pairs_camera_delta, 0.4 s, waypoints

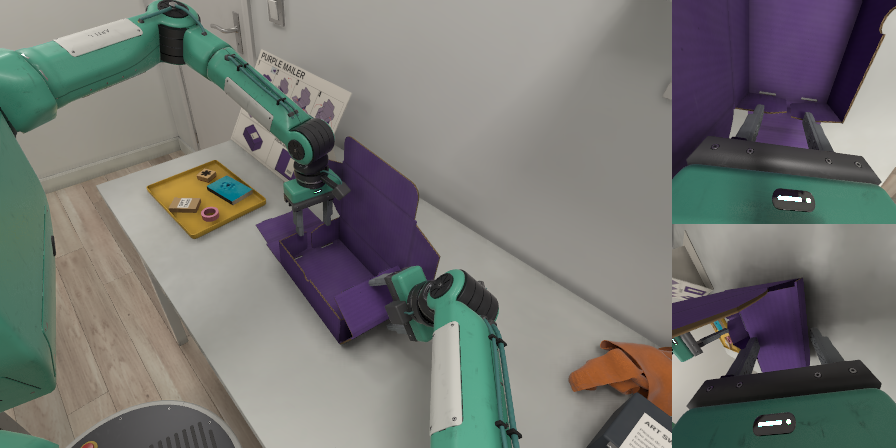R 90 145 721, -38 18 90, 39 92 -2, 76. L -50 1 883, -1 75 66, -86 33 -39, 58. Base. Camera 660, 2 -76 -65

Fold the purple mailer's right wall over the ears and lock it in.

R: position x=-4 y=-5 z=+5 rotation rx=-1.3 ry=+0.7 rz=-0.8 | L: position x=-2 y=+9 z=+9 rotation rx=-0.4 ry=-0.4 rz=+0.5 grip=+1 | base forward=+0 left=+0 turn_left=+0.0
